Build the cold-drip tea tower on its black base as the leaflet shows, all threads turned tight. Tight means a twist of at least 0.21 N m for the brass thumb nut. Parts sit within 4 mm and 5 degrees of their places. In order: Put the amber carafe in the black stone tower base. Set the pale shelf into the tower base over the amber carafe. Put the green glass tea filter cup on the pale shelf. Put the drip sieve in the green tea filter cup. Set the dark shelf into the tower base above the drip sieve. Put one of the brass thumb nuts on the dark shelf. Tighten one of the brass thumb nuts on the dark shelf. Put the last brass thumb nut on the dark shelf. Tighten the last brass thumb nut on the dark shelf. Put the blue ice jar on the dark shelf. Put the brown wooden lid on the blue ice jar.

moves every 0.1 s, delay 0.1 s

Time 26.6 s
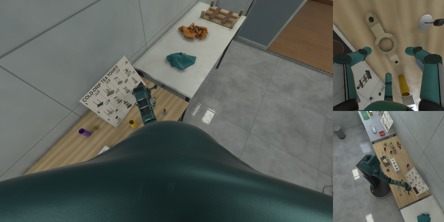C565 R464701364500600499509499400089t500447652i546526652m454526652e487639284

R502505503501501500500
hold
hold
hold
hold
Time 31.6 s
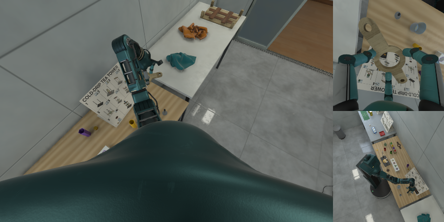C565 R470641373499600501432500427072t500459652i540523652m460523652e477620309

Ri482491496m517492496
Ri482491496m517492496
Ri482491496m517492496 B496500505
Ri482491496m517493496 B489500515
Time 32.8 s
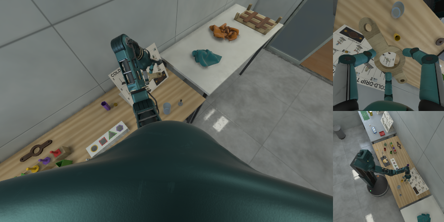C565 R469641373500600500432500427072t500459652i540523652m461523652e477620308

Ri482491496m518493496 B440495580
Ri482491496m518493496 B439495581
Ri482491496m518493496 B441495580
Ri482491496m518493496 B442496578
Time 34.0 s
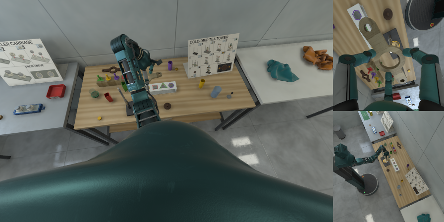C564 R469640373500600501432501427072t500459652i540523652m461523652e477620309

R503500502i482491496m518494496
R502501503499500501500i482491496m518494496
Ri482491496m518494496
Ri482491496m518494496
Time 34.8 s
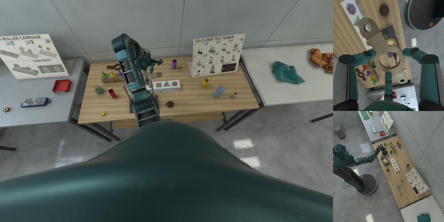C565 R470641373499600500432499427072t500459652i540523652m461523652e477619309

Ri482491496m518494496
Ri482491496m518494496
Ri482491496m518494496
R496499502500501500500i482491496m518495496 B500500500
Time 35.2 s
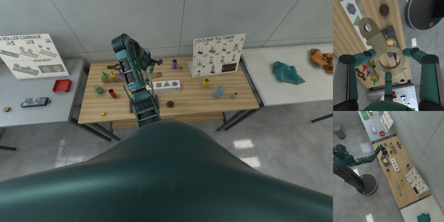C565 R470641373499600500432499427072t500459652i540523652m461523652e477619309

R489498508500502500500i481491496m518495496
R483499514501504499500i481491496m518495496
R479502517501506499500i481491496m518495496
R480505516500507500500i481491496m518495496
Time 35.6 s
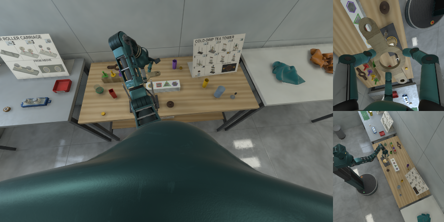C565 R466640376500600500429500429072t500459652i540523652m461523652e475616311

R483507512500506501500i481491496m518495496
R489506507501504500500i481491496m518495496
R495503502501502500500i481491495m518495496
Ri481491495m518495496
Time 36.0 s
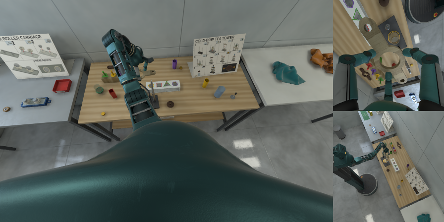C565 R459643381500600500424500435072t500459652i540523652m461523652e471610314

Ri481491496m518495496
R501500500i481491496m519495496
Ri481491496m519495496
Ri481491496m519495496
R500500500i481491496m519495496
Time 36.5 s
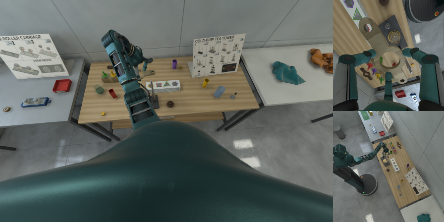C565 R458643382500600500423500436072t500459652i540523652m461523652e470610314

Ri481491496m519495496
Rt500510498i481491496m519495496
Ri481491496m519495496
R498500494i481491495m519495496
R495502484499499500500i481491495m519495496
R493506478499498500500i481491495m519495496
R493510480i482491496m519495496
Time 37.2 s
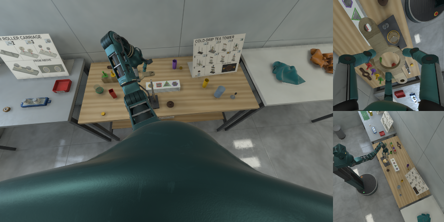C565 R458644379500600500424500435072t500459652i539523652m461523652e470612312

R495512487i482491496m519495496
R498513494i482491496m519495496
R500513499i481491496m519495496
R500513500i481491496m519495496
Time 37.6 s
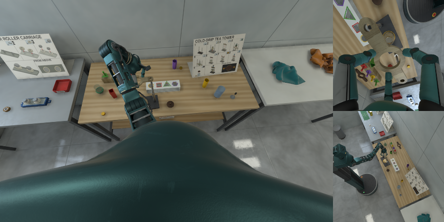C565 R455648373500600500424500435072t500459652i539523652m461523652e470617308

R500510500i481491496m519495496
Ri481491496m519495496
Ri481491496m519495496
Ri481491496m519495496
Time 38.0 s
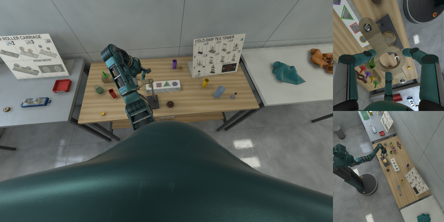C565 R455653373500600500424500435072t500459652i539523652m461523652e470619307

Ri481491496m519495496
Ri481491496m519495496
Ri481491496m519496496
Ri481491496m519496496
Ri481491495m519496496
Ri481491495m519496496
Ri481491496m519496496
R500502500500499500500i481491496m519496496
R501505500i481491496m519496496
R501507500i481491496m519496496
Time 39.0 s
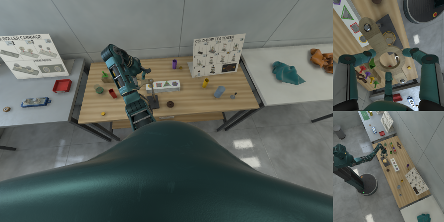C565 R455653373500600500425500434072t500459652i539523652m460523652e470619307

R500509500i481491496m519496496
R500512500i481491496m519496496
R500518500i481491496m519496496
R500525500i481491495m519496496
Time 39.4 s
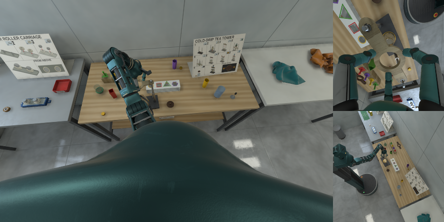C565 R456657373500600500425500434072t500459652i539523652m461523652e471620306

R500532500i481491495m519496496
R500536500i481491496m519496496
R500536500i481491496m519496496
R500534499i481491496m519496496
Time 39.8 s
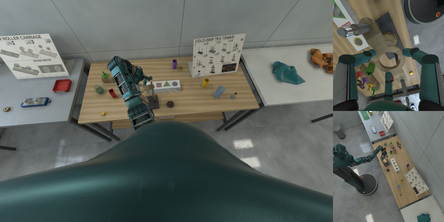C565 R455669373500600499425500434072t500459652i539523652m460523652e472622304

R500528499i481491496m519496496
R500521500i481491496m519496496
R500515500i481491495m519496496
R500509500i481491495m519496496
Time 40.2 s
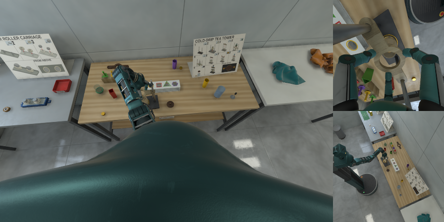C565 R455682373500600499425500434072t500459652i539523652m461523652e472623303

R500504500i481491496m519496496
Ri482491496m519496496
R500501500i482492496m519496496
Ri482491496m519496496
Ri482491496m519496496
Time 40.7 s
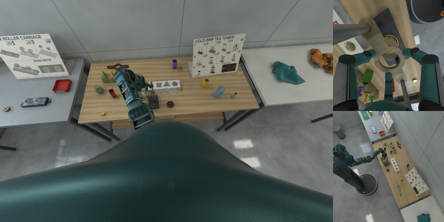C565 R455684373500600500425500434073t500458652i540523652m460523652e472623303

Ri482491496m519496496
Rt500505499i491496499m510498499
Rt500499500i500500501m500500501
Ri501500500m499500500
Rt500499500i501501500m499501500
Rt500498500i501501500m499501500
Rt500497500i502501500m498501500
Rt500492500i505503500m495503500
Ri504502500m496502500
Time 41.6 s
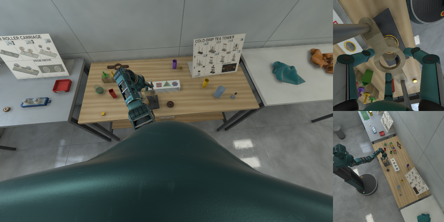C565 R455684373500600500425500434079t500455652i542525652m458524653e472623303

Ri501501500m499501500
hold
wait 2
R500493500
R500485500t500503500i498499500m502499500
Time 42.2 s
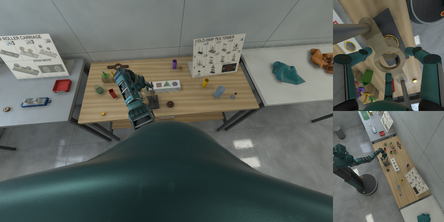C565 R455684373500600500425500434087t500449652i545526652m455526653e472623303

R501479501500498500500t500509500i493496500m507496500
R502477502500497500500t500501500i499499500m501499500
R505477506500495500500t500505499i493496499m507496499
R507480510500493500500t500502500i498499500m502499500
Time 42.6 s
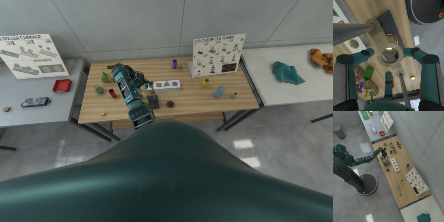C565 R456677373500600500427500432077t500454652i541524653m459524653e473624303

R506487509500495500500t500505500i496498500m504498500
Rt500504500i496498500m504498500
Rt500504500i494496499m506496499
Rt500501500i499499500m501499500
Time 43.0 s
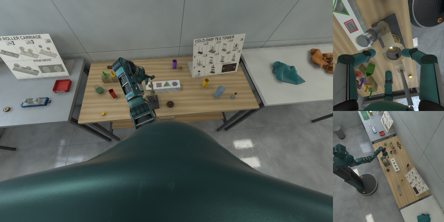C565 R458671376500600500431500427069t500458652i537521652m463521652e474622304

Rt500503500i496498500m504498500
Rt500500501i501500501m499500501
B502500502
Rt500499500 B509500509
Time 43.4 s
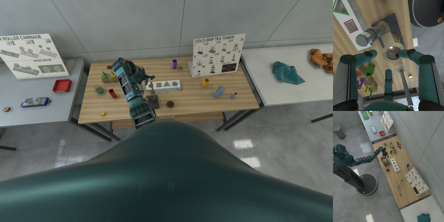C565 R458671376500600500431500428062t500460653i534520652m466519652e474622304

B520500519
B531501531
R499503504 B541502541
B550502548
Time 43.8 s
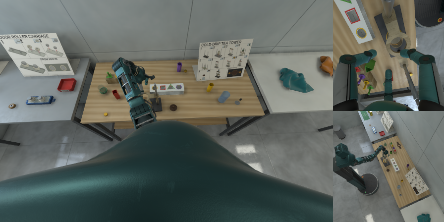C564 R458671377500600500431500428063t500460652i535520653m466520653e475623304

R498501502 B557503553
R499500501500499500500 B562503559
B567504564
R499501500 B569504565
